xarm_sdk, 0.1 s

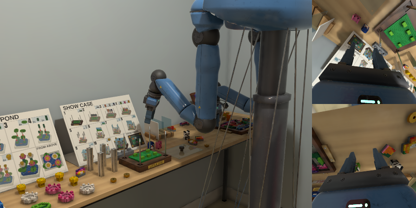R 324 -188 76, 0 -1 -100, -6 100 -1, 52. L 402 240 179, 28 2 -96, -53 84 -14, 53. Base. Camera -807 1337 603, 71 -67 -21, -69 -73 0
right.set_servo_cartesian([323.7, -187.5, 75.6, -179.6, -0.2, -176.4])
right.set_gripper_position(474)
left.set_servo_cartesian([402.1, 240.3, 178.8, -171.8, 14.3, -145.7])
left.set_gripper_position(476)
base.move(0.0, 0.0, 0.0)

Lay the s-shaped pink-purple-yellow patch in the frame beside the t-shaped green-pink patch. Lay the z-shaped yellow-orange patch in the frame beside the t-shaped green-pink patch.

right.set_servo_cartesian([327.0, -159.2, 75.4, -179.8, 0.2, -174.9])
left.set_servo_cartesian([415.8, 298.2, 181.6, -174.2, 16.0, -145.4])
base.move(0.1, 0.0, 0.0)
